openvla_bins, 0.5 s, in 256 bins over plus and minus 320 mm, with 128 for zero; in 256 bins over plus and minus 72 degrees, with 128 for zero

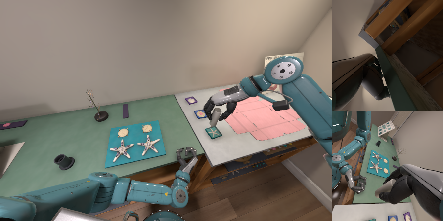R 192 26 433, 0 72 70, -96 -19 19, 21, tips 15 27 124, 21 64 125, 4 62 125. L 95 197 595, -25 -66 71, -97 18 -18, 10, tips 17 -29 107, 18 -65 107, 7 -43 73. Base. Head 10 44. Camera 570, 0 -72 -70

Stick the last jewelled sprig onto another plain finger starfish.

128 128 128 128 128 128 16 128 128 128 128 128 128 128 128 128 130 125 116 128 128 128 29 128 128 128 128 128 128 128 128 128 128 128 128 128 128
